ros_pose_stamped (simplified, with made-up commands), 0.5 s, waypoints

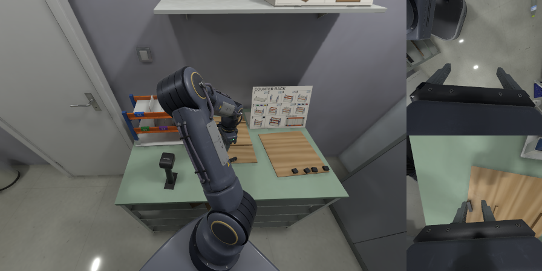R 295 -474 117, -2 6 -100, 87 -48 -4, 33. L 90 441 252, 0 0 -100, -34 94 0, 110. Base. Head -45 48. Camera 27 -56 743, 47 -47 -75, -71 -71 0
right_pose: {position: {x: 0.2947, y: -0.4740, z: 0.1175}, orientation: {x: -0.861, y: -0.507, z: -0.007, w: 0.029}}
right_gripper: {position: 0.0328}
left_pose: {position: {x: 0.0902, y: 0.4410, z: 0.2523}, orientation: {x: -0.172, y: 0.985, z: -0.002, w: 0.002}}
left_gripper: {position: 0.1100}
base: {forward: 0.0000, left: 0.0000, turn_left: 0.000}
head: {pan: -0.787, tilt: 0.842}

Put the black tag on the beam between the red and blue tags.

right_pose: {position: {x: 0.2475, y: -0.5032, z: 0.0717}, orientation: {x: -0.824, y: -0.567, z: -0.002, w: 0.002}}
left_pose: {position: {x: 0.0901, y: 0.4410, z: 0.2524}, orientation: {x: -0.172, y: 0.985, z: -0.001, w: 0.002}}
head: {pan: -0.784, tilt: 0.842}
